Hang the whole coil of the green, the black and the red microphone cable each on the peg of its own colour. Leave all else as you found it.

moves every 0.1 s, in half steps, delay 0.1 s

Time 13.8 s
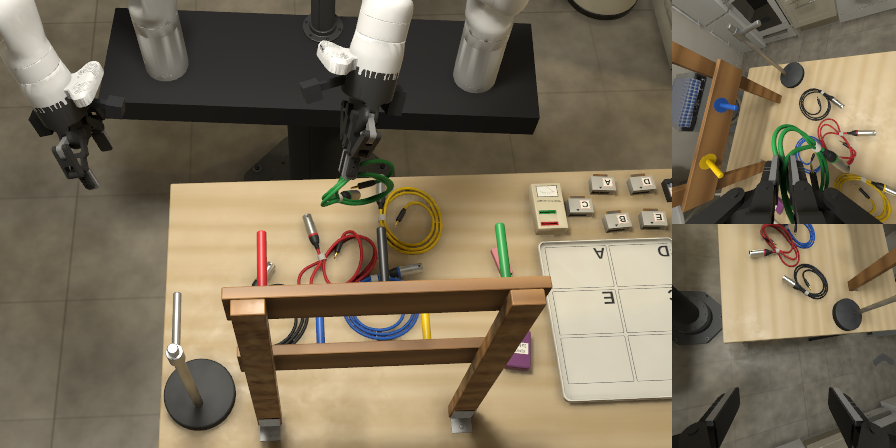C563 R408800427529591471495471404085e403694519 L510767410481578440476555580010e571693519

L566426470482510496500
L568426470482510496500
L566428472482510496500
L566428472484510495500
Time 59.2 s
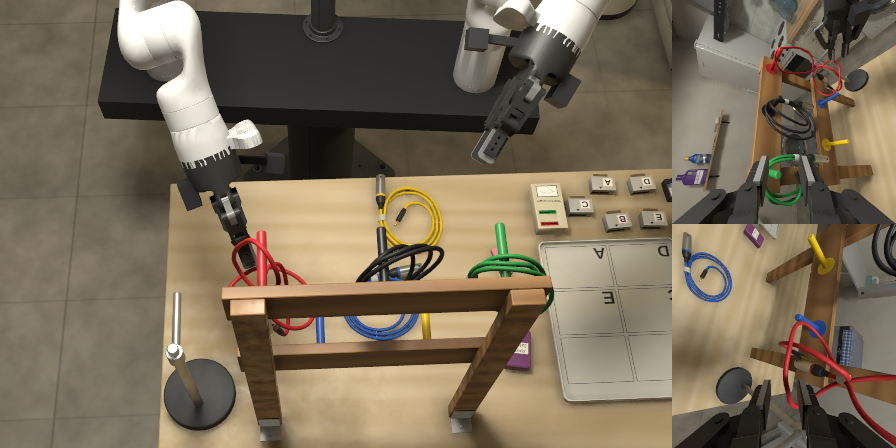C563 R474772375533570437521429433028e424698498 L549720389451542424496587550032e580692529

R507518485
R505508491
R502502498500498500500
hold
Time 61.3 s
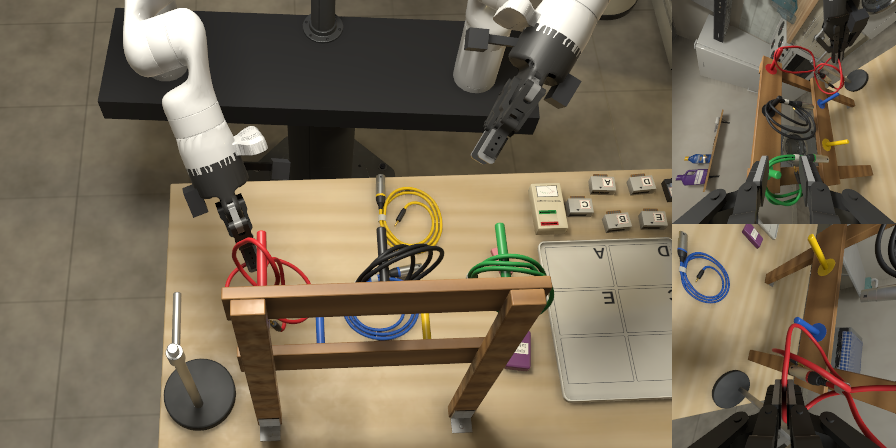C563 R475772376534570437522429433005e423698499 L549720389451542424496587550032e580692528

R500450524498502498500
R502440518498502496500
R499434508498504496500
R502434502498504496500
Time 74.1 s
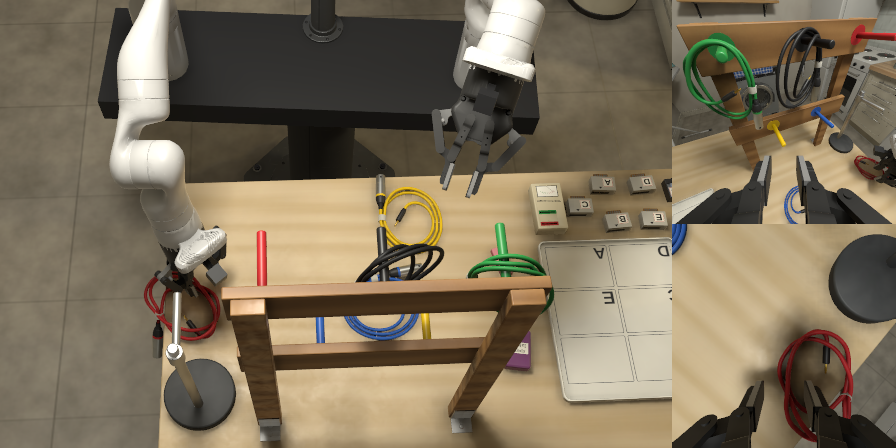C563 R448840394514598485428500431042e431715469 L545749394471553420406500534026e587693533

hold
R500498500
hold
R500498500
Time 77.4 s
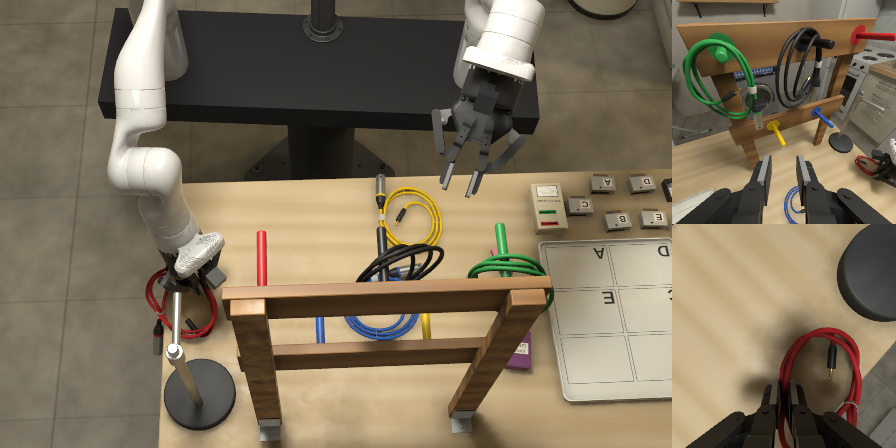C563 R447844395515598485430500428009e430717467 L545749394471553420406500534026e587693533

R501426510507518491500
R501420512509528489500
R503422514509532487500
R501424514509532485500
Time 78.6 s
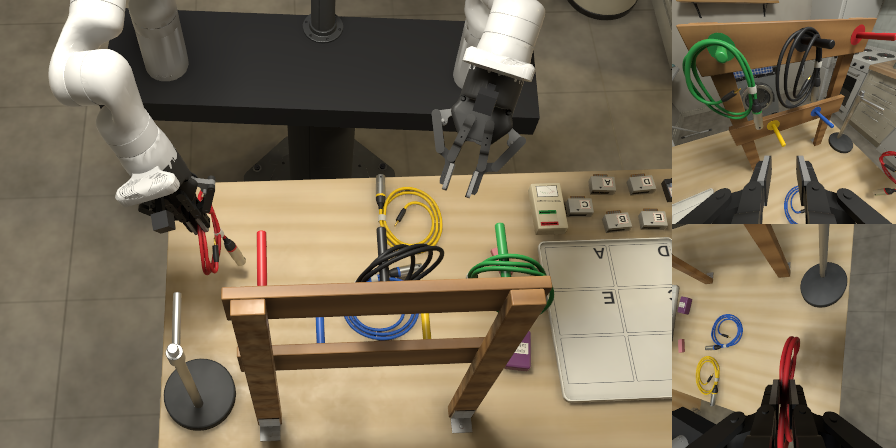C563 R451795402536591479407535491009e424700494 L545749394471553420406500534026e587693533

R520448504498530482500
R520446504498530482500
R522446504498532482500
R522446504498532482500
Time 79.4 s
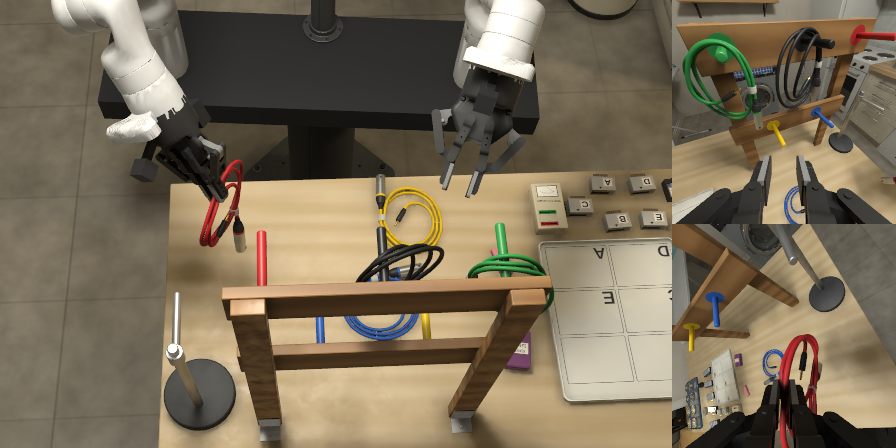C563 R460773403543580458423557530009e420695512 L545749394471553420406500534026e587693533

R522448494491528487500
R517454492491528489500e498496540
R515458491491526491500e499496534
R513462489491524491500e494498527
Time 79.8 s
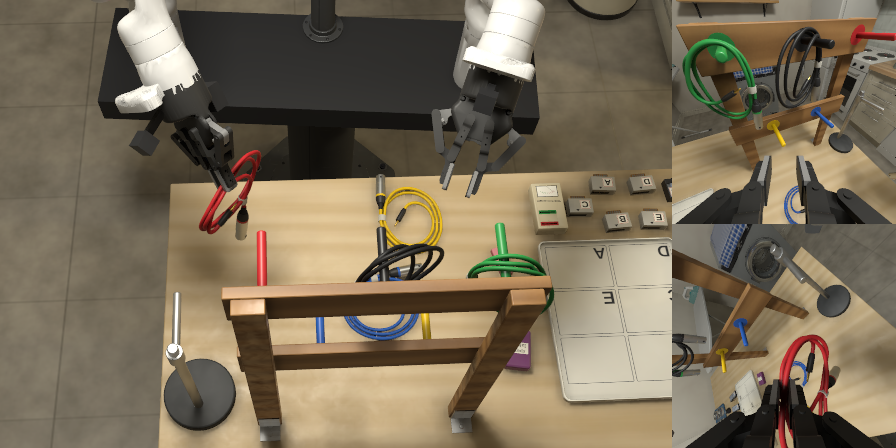C563 R464762401540573444437566541009e419693522 L545749394471553420406500534026e587693533

R515462491491522491500e492498523
R513466491491520493500e493498517
R511470491491518495500
R509470491491516493500
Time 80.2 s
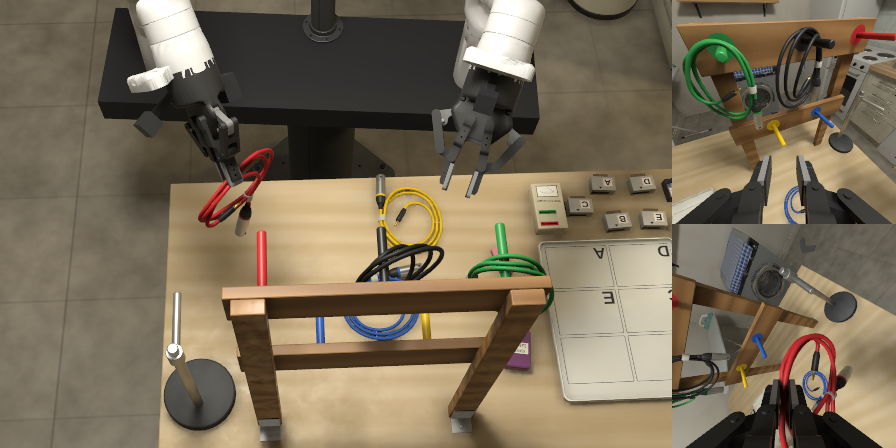C563 R467754399534567434449572546008e418693526 L545749394471553420406500534026e587693533

R511472493493516493500
R511474493493516495500
R511472491493516495500
R509472491493516495500
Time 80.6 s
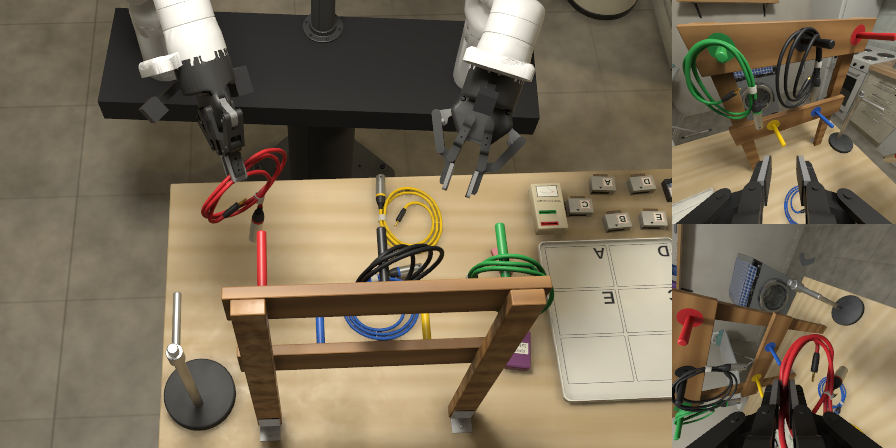C563 R470748397529562427458577548008e416693528 L545749394471553420406500534026e587693533

R509472493491516495500
R511472491491516495500e512500503
R511468487491518493500e522500502
R513462483491520493500
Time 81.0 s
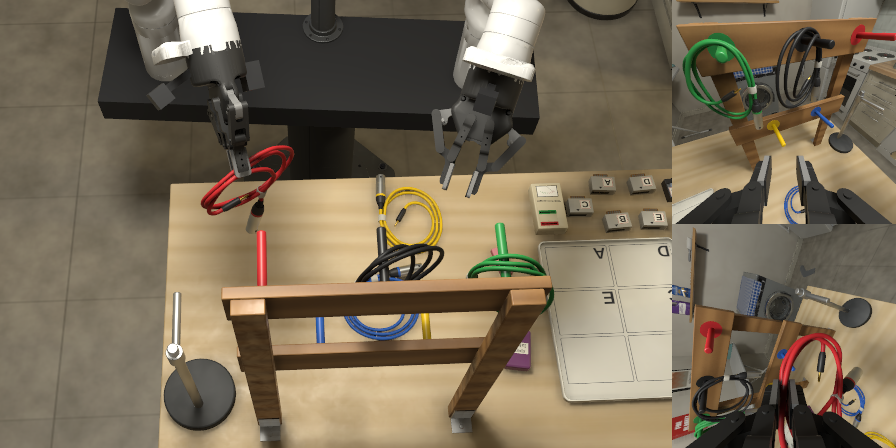C563 R471743395522557421467581549008e417693528 L545749394471553420406500534026e587693533

R516456482491520493500
R516448472489526493500
R519432460485530493500e588512492
R522426452485530493500
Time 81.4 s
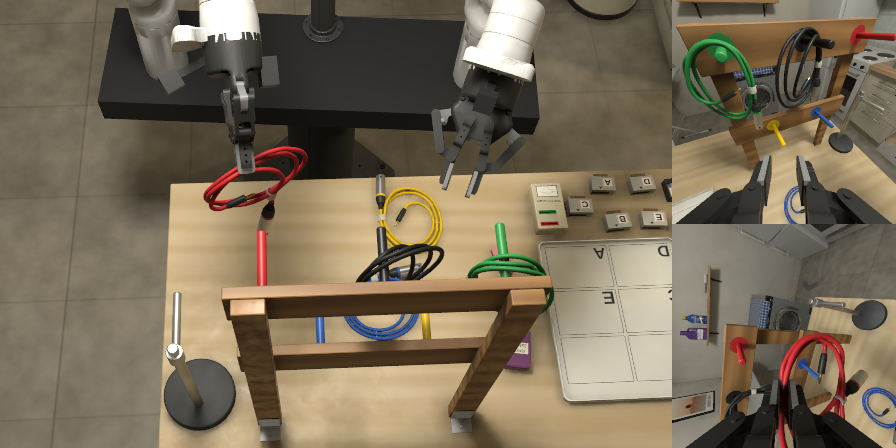C563 R475729389508549413483587547008e431694527 L545749394471553420406500534026e587693533

R520428450486528495500
R510446457488522497500
R508466473492512499500
R503482486
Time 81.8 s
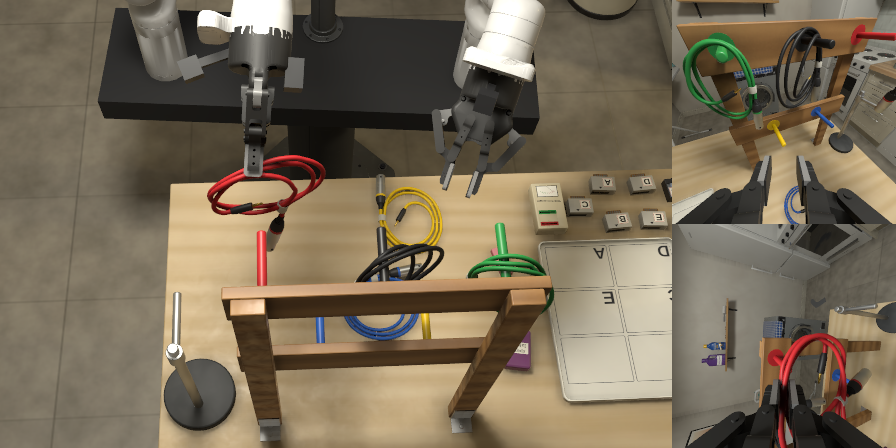C563 R479718381496542409492590542008e446698523 L545749394471553420406500534026e587693533

hold
hold
hold
R500500500498502498500
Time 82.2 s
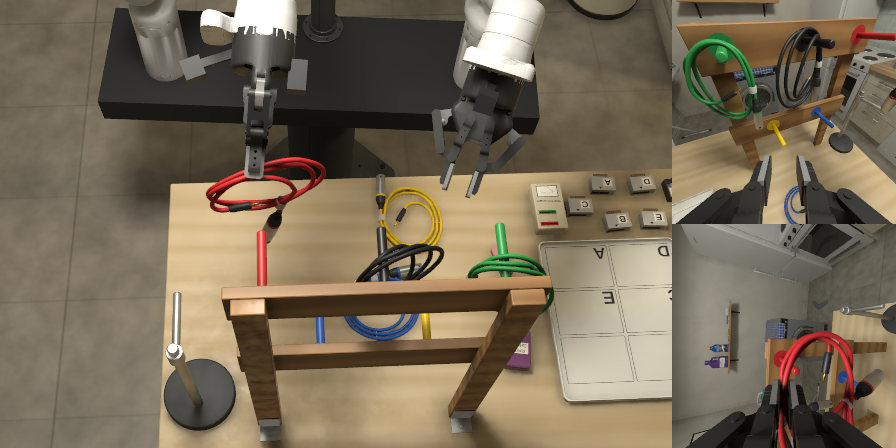C563 R479717380495541409492591541008e449699522 L545749394471553420406500534026e587693533

R500500500
R502500500500500500500
hold
R498500500
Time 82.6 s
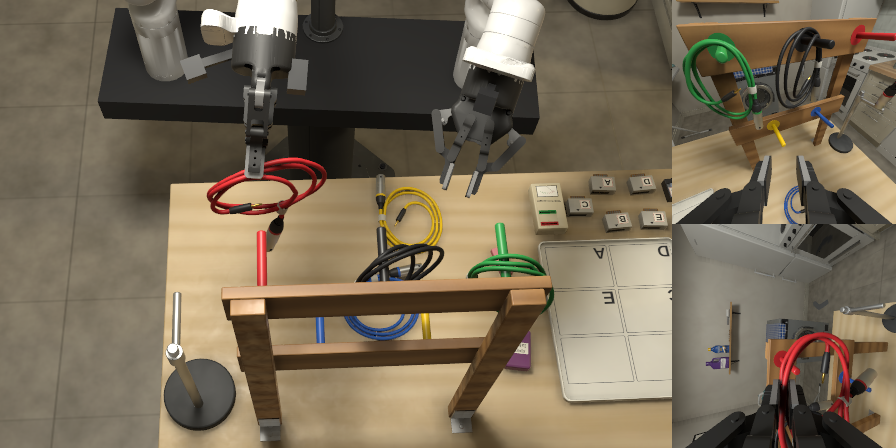C563 R479717380494541409493591541008e449699522 L545749394471553420406500534026e587693533

hold
hold
hold
hold
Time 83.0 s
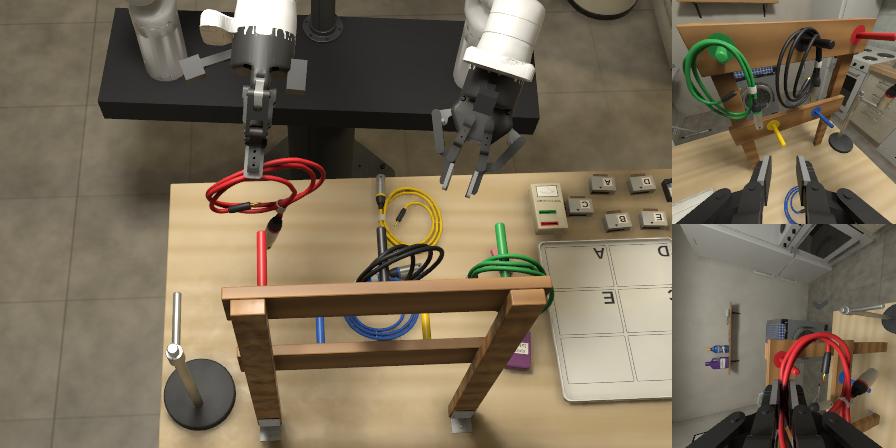C563 R479717380495541409493591541008e449699522 L545749394471553420406500534026e587693533

hold
hold
hold
hold
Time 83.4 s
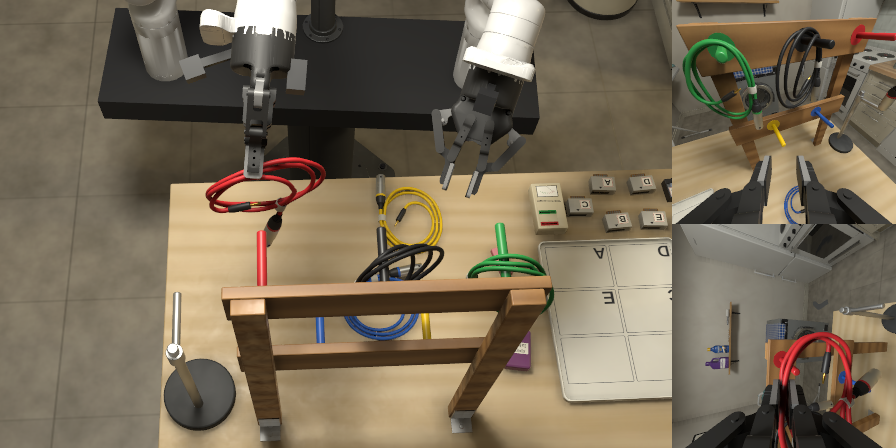C563 R479717380495541409493591541008e449699522 L545749394471553420406500534026e587693533

R511504483
R521508464500502498500
R526514450
R523510444498500500500
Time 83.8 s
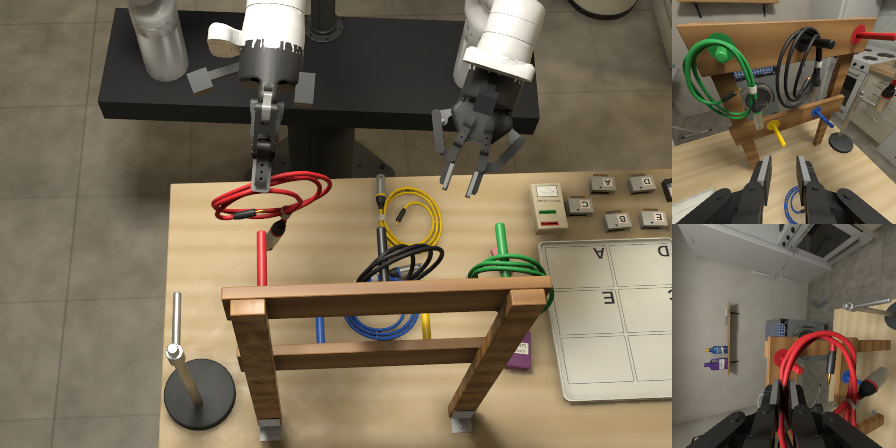C563 R482718375494542409494591542008e453701518 L545749394471553420406500534026e587693533

R513508441
R509506441
R505504443
R505510447
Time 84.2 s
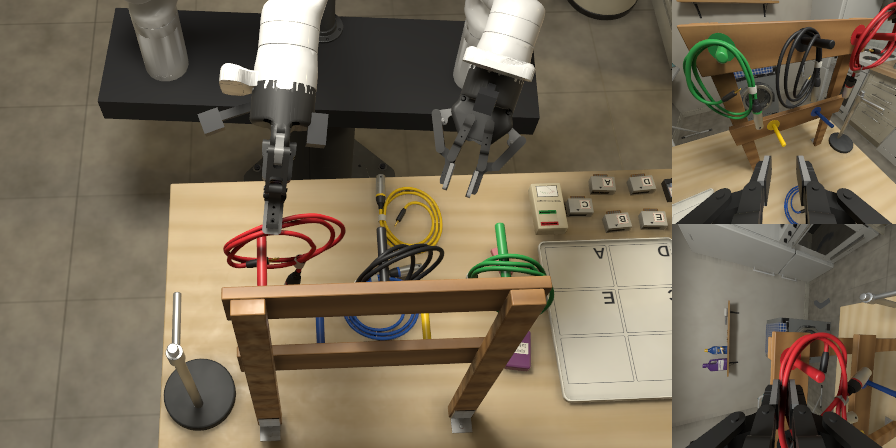C563 R485720360493541409493591542008e460708502 L545749394471553420406500534026e587693533

R509518465
R511526485500498500540
R508518497498500500540
R502510500498500500540
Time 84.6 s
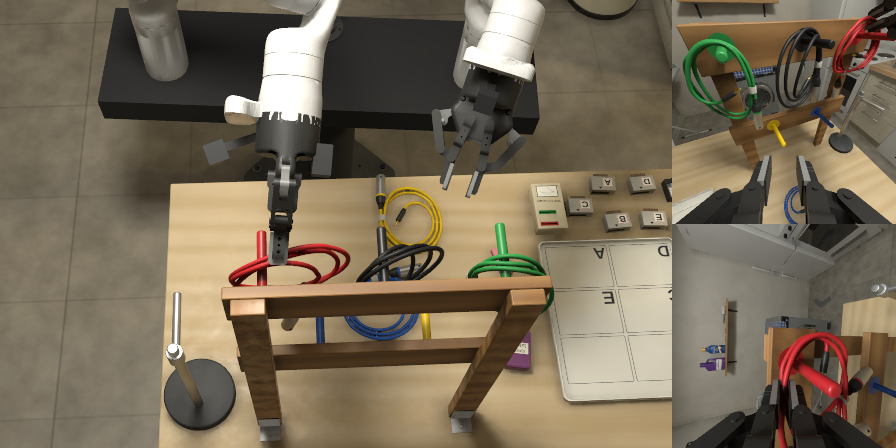C563 R487725355494541409493591542008e463711498 L545749394471553420406500534026e587693533

R500504502500500500540
R500502502500500498540
R502504500500500498540
R500504500500500500534
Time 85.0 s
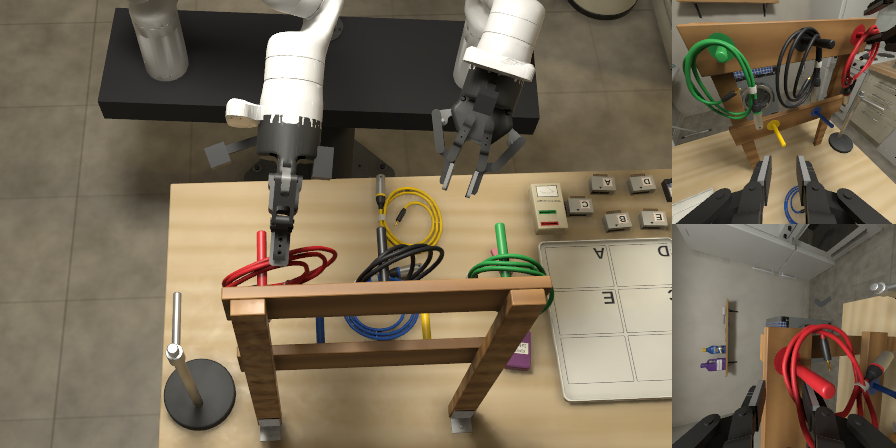C563 R487726355494541409494591541046e463711499 L545749394471553420406500534026e587693533

hold
hold
hold
hold
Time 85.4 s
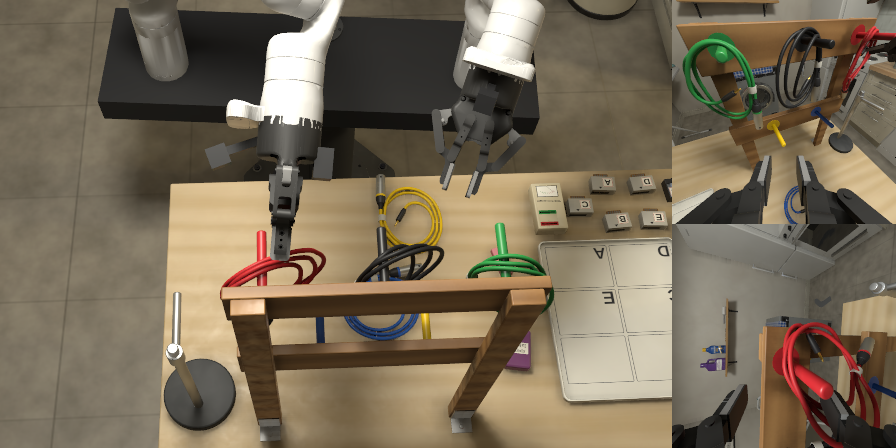C563 R487726355494541409493591541072e463711499 L545749394471553420406500534026e587693533

hold
hold
hold
hold
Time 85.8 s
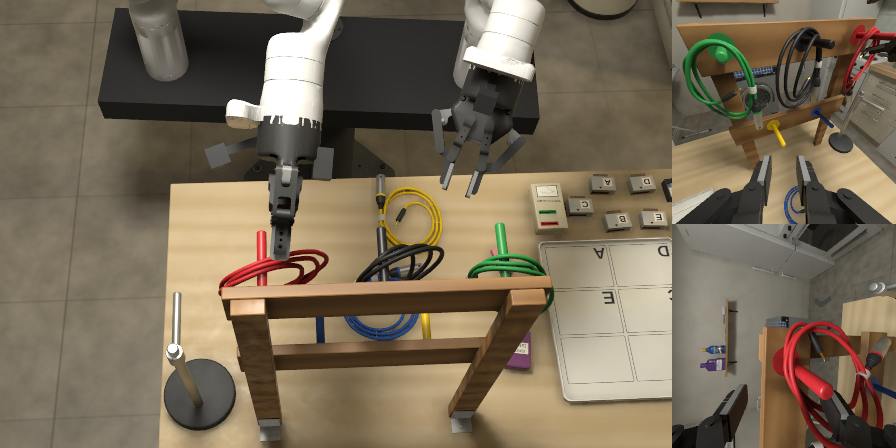C563 R487726355494541409493591541072e463711499 L545749394471553420406500534026e587693533

R500502500
hold
hold
hold
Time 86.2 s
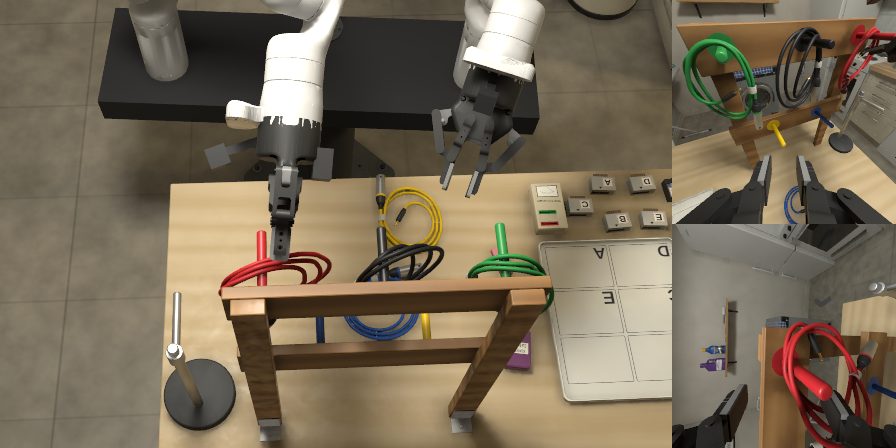C563 R487726355494541409493591541072e463711499 L545749394471553420406500534026e587693533

hold
hold
hold
hold
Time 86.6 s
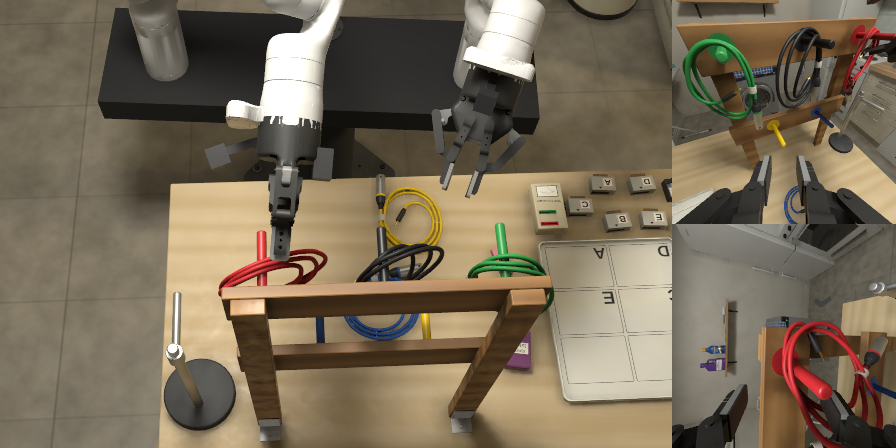C563 R487726355494541409493591541072e463711499 L545749394471553420406500534026e587693533

hold
R499500512
R498500524
R497500530
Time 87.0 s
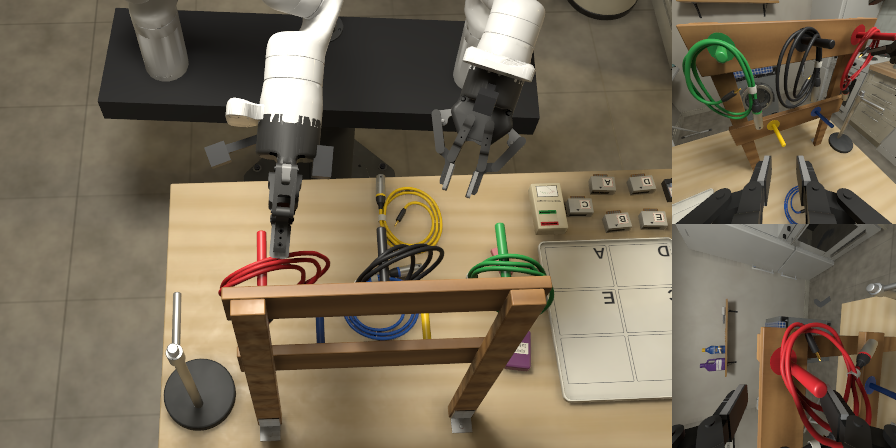C563 R487727357494541409494591542072e463710500 L545749394471553420406500534026e587693533

R493502531
R495502533
R497500528
R497500514
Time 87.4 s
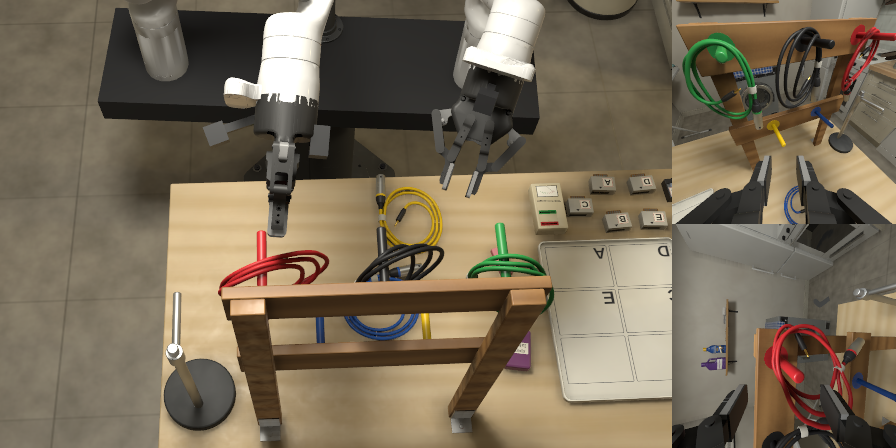C563 R486727365494541409493591541072e460706509 L545749394471553420406500534026e587693533

R498500504
hold
hold
hold
R498500518
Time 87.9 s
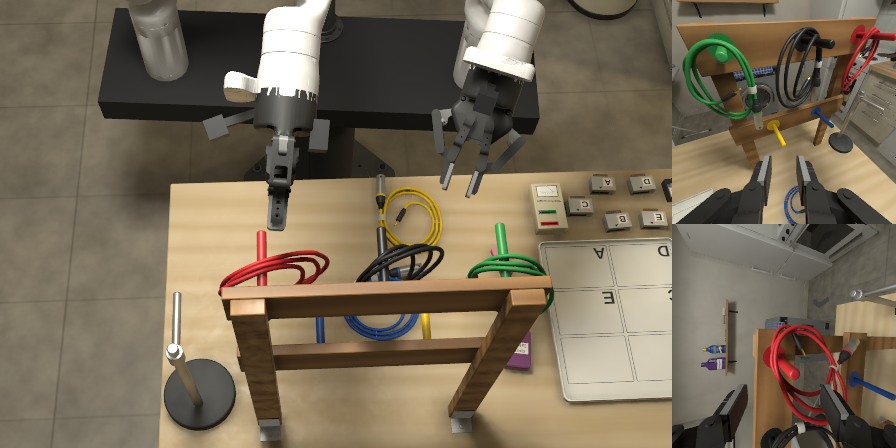C563 R486726365494541409493591541072e460706510 L545749394471553420406500534026e587693533

R495500539
R485498560
R470502571
R458500572
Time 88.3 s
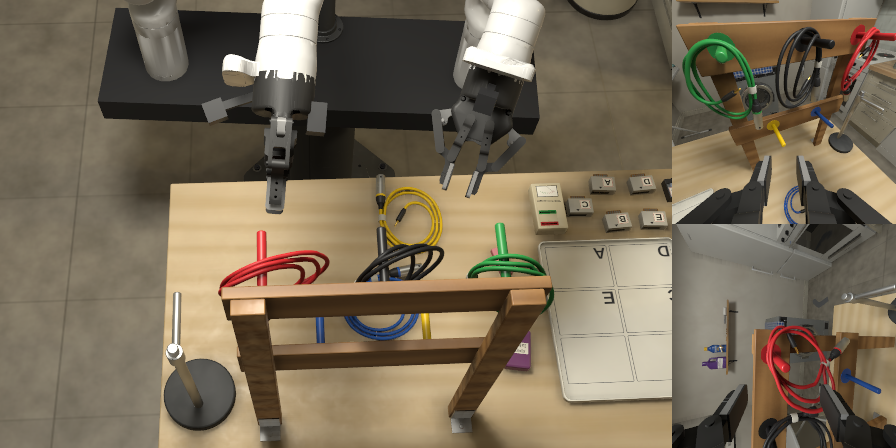C563 R483727375494541409493591541072e454701522 L545749394471553420406500534026e587693533

R452500565
R456502548
R469500533
R487502517
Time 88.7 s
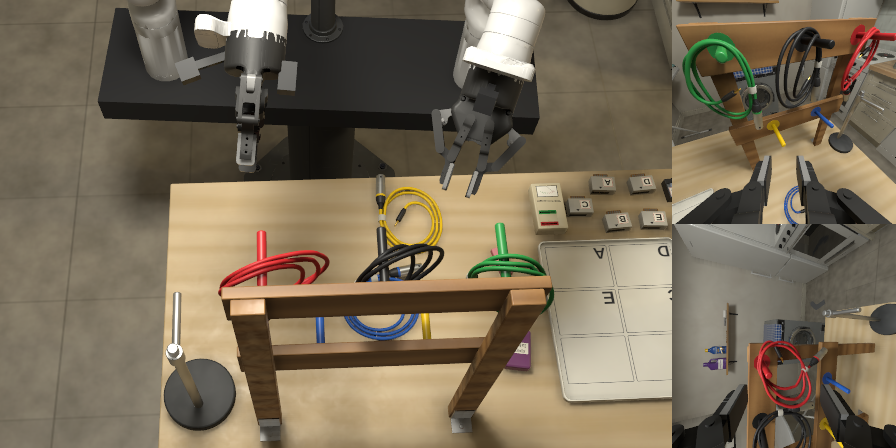C563 R474726387495541409494591541072e444697531 L545749394471553420406500534026e587693533

hold
R500502500
hold
hold
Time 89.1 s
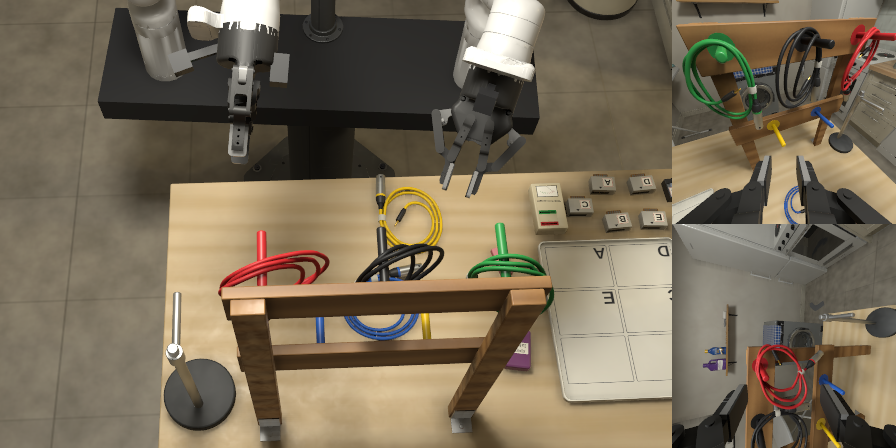C563 R473727389494541409494591541072e441696532 L545749394471553420406500534026e587693533

hold
hold
hold
hold
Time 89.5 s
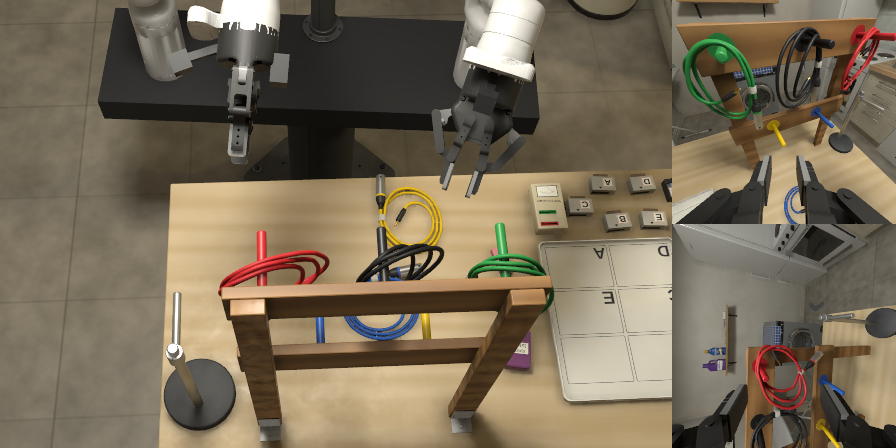C563 R473727389494541409493591541072e441696532 L545749394471553420406500534026e587693533

hold
hold
hold
hold
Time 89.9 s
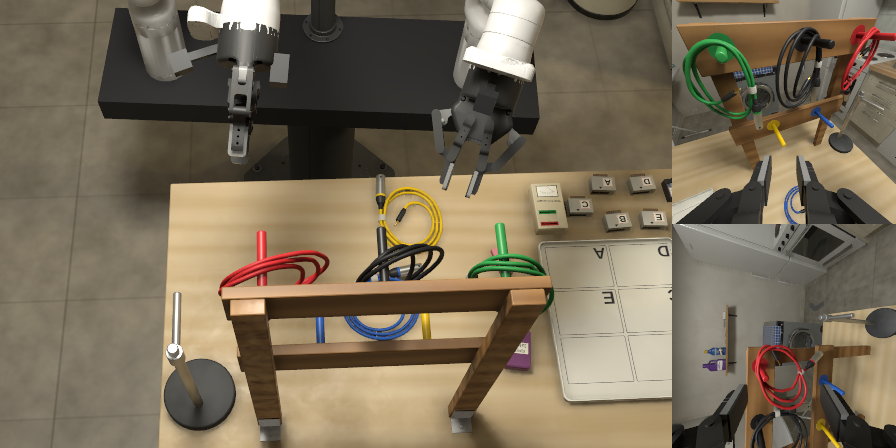C563 R473727389494541409493591541072e441696532 L545749394471553420406500534026e587693533

done
